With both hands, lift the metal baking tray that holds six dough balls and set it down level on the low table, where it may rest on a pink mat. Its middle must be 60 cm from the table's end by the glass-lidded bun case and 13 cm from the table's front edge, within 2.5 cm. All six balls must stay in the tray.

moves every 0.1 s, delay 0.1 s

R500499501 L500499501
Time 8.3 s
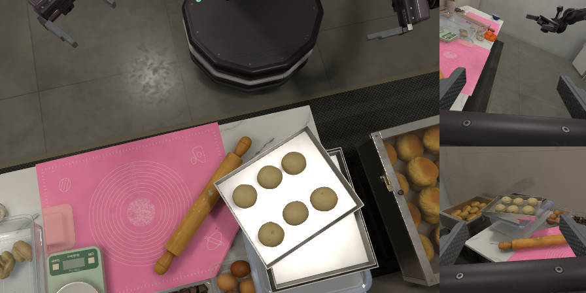C576 R434682359578507437437499422110e416620453 L575682367403510479477470593110e657626446

R506494494501501501500 L499495498499499499500
R515487482504502502500 L497489492498498496500
R522480472506502503500 L495484489498498495500
R526477466507503504500 L495482488498498495500
R528476463508503504500 L495481486497497494500
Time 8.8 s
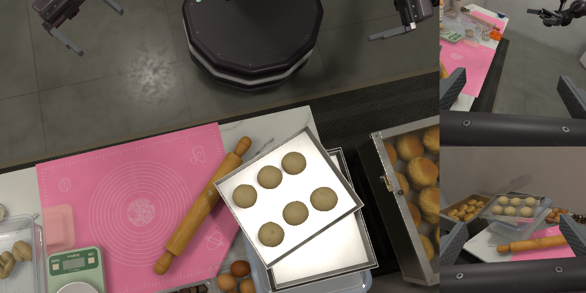C576 R441675350576514436435502424110e418622456 L574677363404514476473474593110e658625446

R529475463508503503500 L493479484497497493500
R529475463507504504500 L492478483497497492500
R528476463507504504495e498511482 L493478483497497492495
R528476463508503504500e494509474 L493478483497497493500
R529477463508503504481e491504468 L493478483497497493481
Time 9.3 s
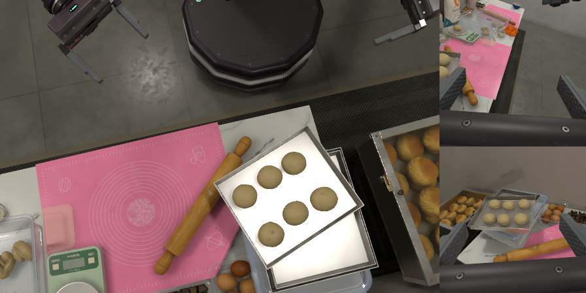C576 R456663328570529435430508429110e419627450 L570666354408526470465483592110e659621444

R529477463507504504500e488497462 L492478483497497492500
R529477463507504504481e487492456 L492478482496497492482
R530479463507503503500 L492479482496497493500
R531479463507503503486 L493479482497496493486
R525483469506503503500 L494483485498497494500
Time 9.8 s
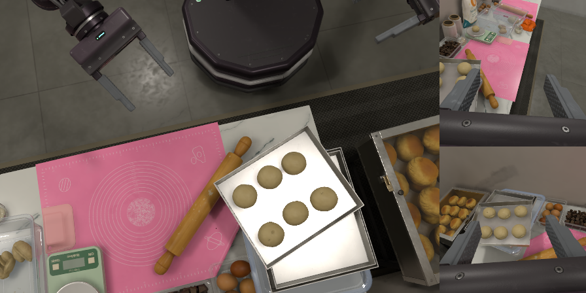C576 R475650304563544436425514435064e411622422 L564653342416538462457496590064e658621437

R515489480504502503500 L496488491498498495500
R511492487503501502500 L497491494498499497500
R511493489502501501500 L497492495499499497500
R511493488502501501500 L498493494499499497500
R509493488502501501486e500475478 L497493494499499498486
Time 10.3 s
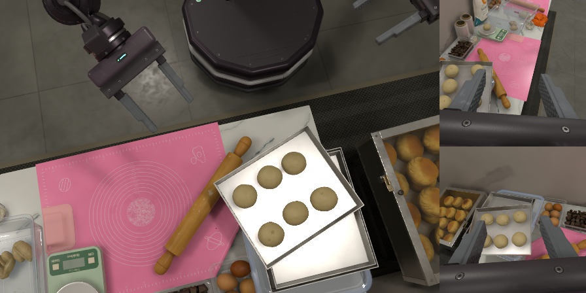C576 R482645295560550437423515438063e409608407 L562648337420542458455501589063e657621431

R507493489502501501500e504492481 L498493494499499498500
R507494489502501501500e508510482 L498493494498499497500
R510494489502501501500e512523481 L497494494498499497500
R511494489502501501500e515528479 L497494494499499498500
R511494489503501501500e517525478 L498493494499499498500
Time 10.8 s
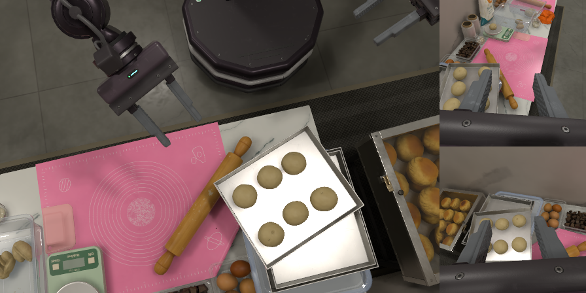C576 R486642288558553438421516441049e411610399 L561645334422545456453505588049e656620428

R511493489503501502486e518521477 L498493494499499497487
R516491482503501502500e527522467 L496492491498498496500
R524490471505502502500e539518453 L494488485498497495500
R530489463506503503492e546506446 L493488481498497494491
R532489461506503504500 L493490481497497494500
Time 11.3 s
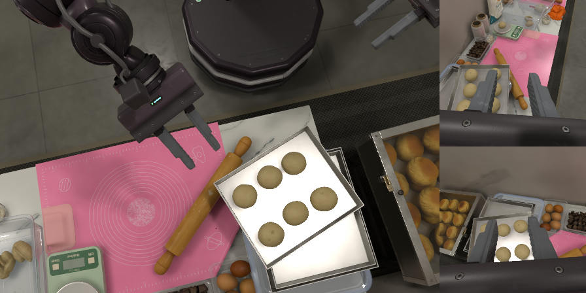C576 R495639276554560441419519444029e424621383 L558640327427549452450511586030e654620421

R529490466505502503500 L493492484497498494500
R524492472504502502500 L493494487498498495500
R516495482502502502500 L495496491499498497500
R506498493
R500499500 L500499501499500499500
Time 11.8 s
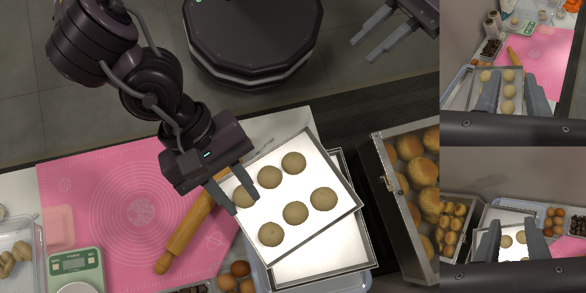C576 R508636260549567445416519448027e445616362 L555638319434554448449518584027e649619410

hold
R500498501
hold
hold
L501499501
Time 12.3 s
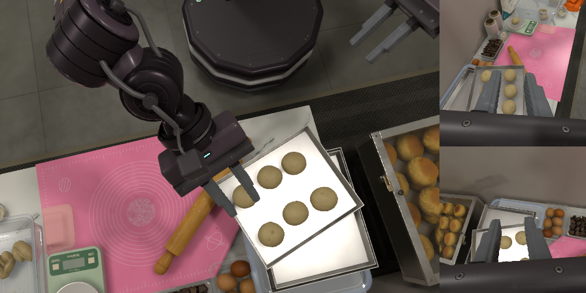C576 R508636260549567444416519449027e445616362 L555638319434554447449519584027e649618410

R501498502
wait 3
R500500501 L501500501
R500502501 L501503502
R500506502e504507498 L500507502e499508499
R500510502e504512498 L500510501e499513498
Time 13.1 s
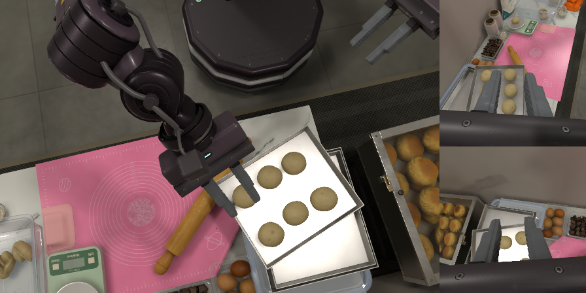C576 R508637260549567444416519449027e445617362 L555639319434554447449520584027e649620410

R500514501e503515498 L500513501e499516498
R500516501e503516498 L500516501e499518498
R500519502e503519498 L500520501e499520499
R500522502e502520499 L501523501e499521500
R501523501e502520499 L501523501e499521500
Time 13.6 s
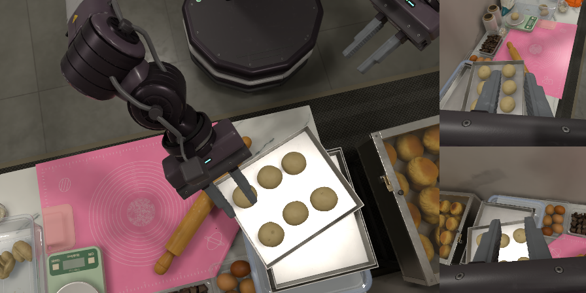C576 R508648260549567444416519449027e445627362 L555650319434554447449519584027e649630411

R501520501e503519498 L500520501e499520499
R500517501e503518498 L500517501e499519498
R500517502e503518498 L500517502e499519498
R500518502e502518498 L500518502e499520499
R500520501e502519498 L501520501e499520499
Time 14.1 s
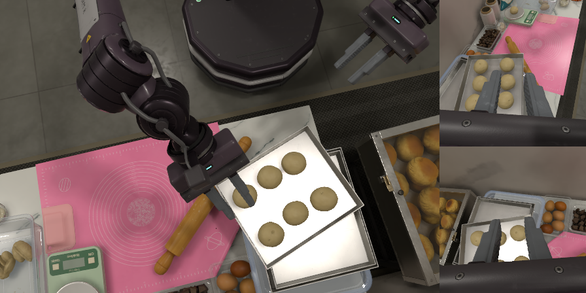C576 R508658260549567444416519449027e445636362 L555660319434554447449519584027e649639411

R500518501e503519498 L501519501e499520498
R501519501e503520498 L501519501e499520498
R501520502e503520498 L500520501e499521498
R500519502e503520498 L500519501e499521498
R500519501e503520498 L500520501e499521499
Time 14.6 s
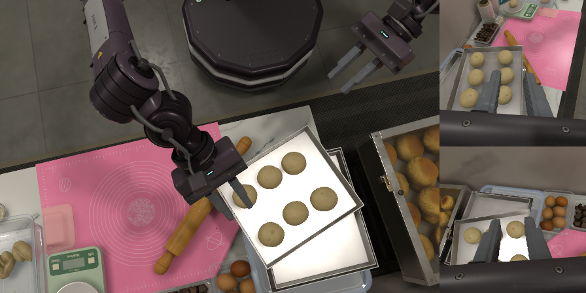C576 R508670260549567444416519449027e445650362 L555672319434554447449519584027e649652411

R500519501e503519498 L500519501e499521499
R500519501e502519498 L501519501e499520499
R500518501e502519498 L500518501e499520498
R500519501e502520498 L500520501e499521499
R500520502e503520498 L500520501e499521499
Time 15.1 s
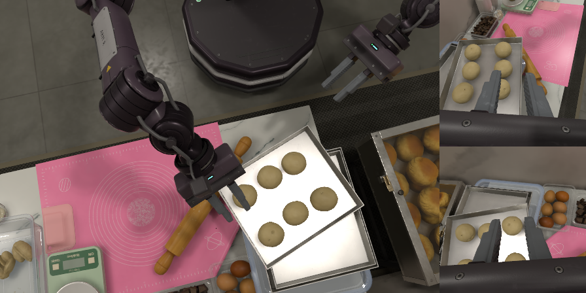C576 R508681260549567444416519449027e445661362 L555684319434554447449519584027e649663411

R500519502e503519499 L501519501e499520499
R501517501e502518498 L501517501e499519499
R501519501e502519498 L500519501e499520499
R500519501e502519498 L500519501e499520499
R500517501e503518498 L500518501e499519498
